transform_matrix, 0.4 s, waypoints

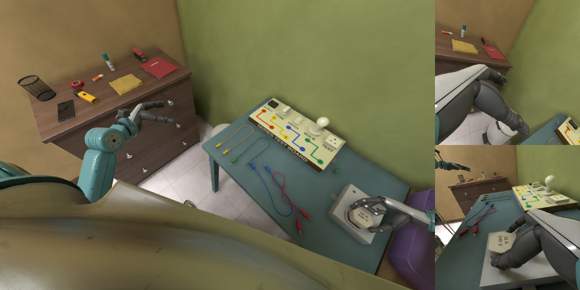R 328 -435 62, -46 59 -66, 80 60 -1, 41, tips 16 8 124, 15 84 125, 6 44 65. L 429 340 219, 68 -63 -39, -65 -76 9, 96, tips 15 12 123, 21 -106 124, 4 -106 125. Base. Camera 109 22 617, 51 17 -84, 32 -95 0
right matrix: -0.391 0.800 -0.456 0.328 0.536 0.600 0.594 -0.435 0.748 -0.012 -0.663 0.062; gripper: 0.041; thumb: 0.016 0.008 0.124; index: 0.015 0.084 0.125; middle: 0.006 0.044 0.065
left matrix: 0.351 -0.647 0.677 0.429 -0.189 -0.757 -0.626 0.340 0.917 0.091 -0.388 0.219; gripper: 0.096; thumb: 0.015 0.012 0.123; index: 0.021 -0.106 0.124; middle: 0.004 -0.106 0.125
base: 0.000 0.000 0.000

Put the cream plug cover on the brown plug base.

right matrix: -0.385 0.805 -0.451 0.328 0.539 0.593 0.598 -0.435 0.749 -0.013 -0.662 0.068; index: 0.015 0.086 0.125; middle: 0.006 0.044 0.078
